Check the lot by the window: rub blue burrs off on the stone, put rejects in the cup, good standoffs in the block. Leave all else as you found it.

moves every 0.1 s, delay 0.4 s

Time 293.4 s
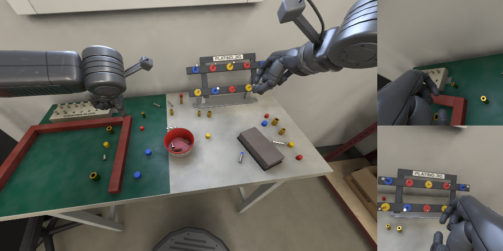C549 R547561339461592510526500597007t518531607i518562608m506543574r490540566l478539560e620512259 L446583337494600504572507431015t517474606i517432608m507456574r490460566l479461560e393525287

L560504478499505499500e560485516
L560504478499505499500e561485511
L560504478499505498500e561491508
L560504478499505498500e559498506
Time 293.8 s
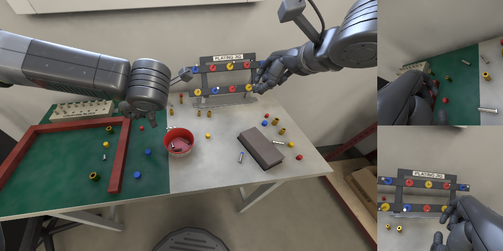C549 R547561339461592510526500597007t518531607i518562608m506543574r490540566l478539560e620512258 L471585329496600504567505426015t517474606i517432608m507456574r490460566l479461560e412518298

L559505478498505498500e558502503
L559505478499505499500e558507501
L559504478499505499500e555522504
L558506478499505499500e551536507
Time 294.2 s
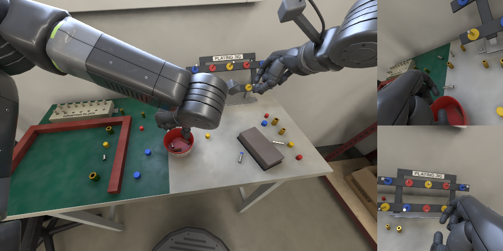C549 R547561339461592510526500597007t518531607i518562608m506543574r490540566l478539560e620512258 L496587321497600503562504421015t517474606i517432608m507456574r490460566l479461560e437512304

L553507480499504498500e547531500
L543510484500503498500e540524496
L532511488500503499500e529526498
L518511492
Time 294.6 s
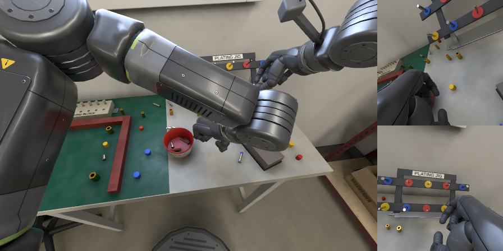C549 R547561339461592510526500597007t518531607i518562608m506543574r490540566l478539560e619512259 L521589312498600501556502417015t517474606i517432608m507456574r490460566l479461560e460516306

L507510496
hold
L499501499500500499500
hold
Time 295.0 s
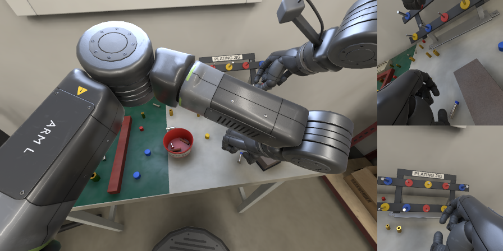C549 R547561339461592510526500597007t518531607i518562608m506543574r490540566l478539560e619512259 L538594307499600500552500415015t517474606i517432608m507456574r490460566l479461560e476528306

hold
hold
hold
L498499500
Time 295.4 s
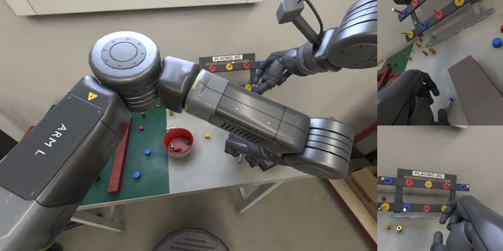C549 R547561339461592510526500597007t518531607i518562608m506543574r490540566l478539560e619512259 L539596306500600500552500415015t517474606i517432608m507456574r490460566l479461560e479531306

R498498500 L497499500
hold
hold
R498499499
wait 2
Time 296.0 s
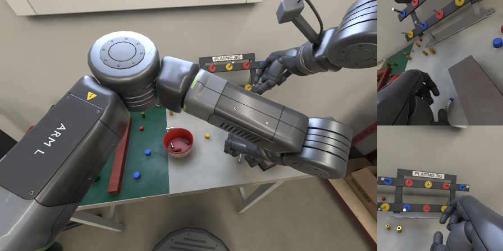C549 R547561339461592510526500597007t518531607i518562608m506543574r490540566l478539560e619512259 L538596306500600500552500415015t517474606i517432608m507456574r490460566l479461560e478531306

L499504499
L500509499
L500513499e503517503
L500514499t500497500i500503500e503523504
L499512498500499500500t501495500i501505500e502519503
R499498499 L499507499
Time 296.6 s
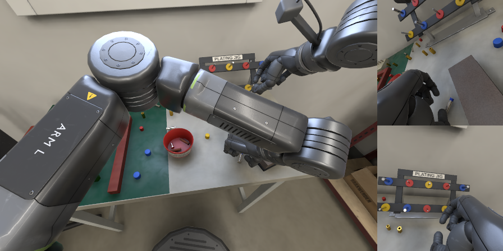C549 R546561339461592510526500597007t518531607i518562608m506543574r490540566l478539560e619512259 L538597306500600500552500415015t517474606i517432608m507456574r490460566l479461560e478532306

L499503499t500497500i500505500
Li500505500
Lt500499500
Lt500498500i501504500
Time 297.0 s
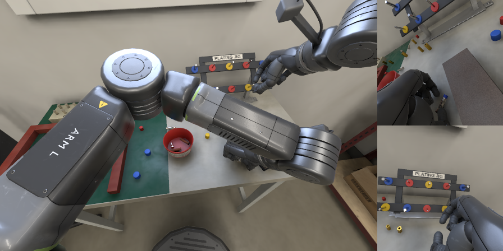C549 R546561339461592510526500597007t518531607i518562608m506543574r490540566l478539560e619511259 L539602306500600500553500415011t517472606i517435608m507456574r490460566l479461560e479538307

Lt500497500i500504500
Lt500496500i500504501
Lt500496500i500504501
Lt500501500i500501500
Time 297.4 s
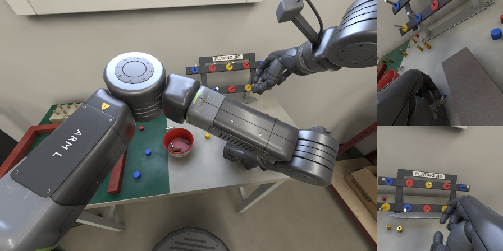C549 R546561339461592510526500597007t518531607i518562608m506543574r490540566l478539560e619512259 L539603306500600500553500415005t517469606i518440607m507456574r490460566l479461560e479539307

Lt500499498i500502498m500500498r500500499l500500499
Lt501496497i501504497m500500497r500500497l501500497
Lm500500497
Lt501495499i501504499m500500497r500500497l501499497
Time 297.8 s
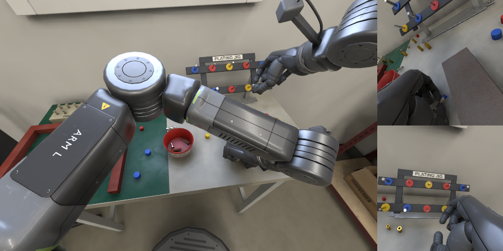C549 R546561339461592510526500597007t518531607i518562608m506543574r490540566l478539560e619512259 L539603306500600500553500415001t518466607i518443608m507456574r490460566l479461560e479539307

L499497499t500496499m500500497r500500497l501500497
L499495499i500504499m500500497l500500498
L499490499t500496498i500505498m500500497r500500497l500500498
L499485500m500500497l500500498
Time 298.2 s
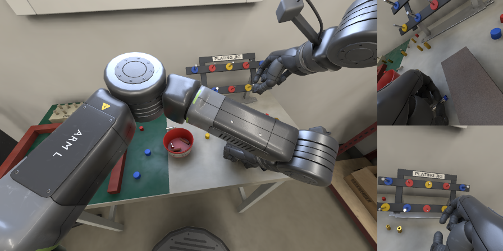C549 R546561339461592510526500597007t518531607i518562608m506543574r490540566l478539560e619512259 L539603306500600500553500415000t518464605i519445606m507456572r490460563l479461557e479539307

L498478502500501500500i501505498m500500497r500499497l500499498
L496475507500503500500t501495499m500500497l500499498
L493477517500508500500m500500497
L489485528500512500500t501495498i501505497m500499498r500499499l500499499
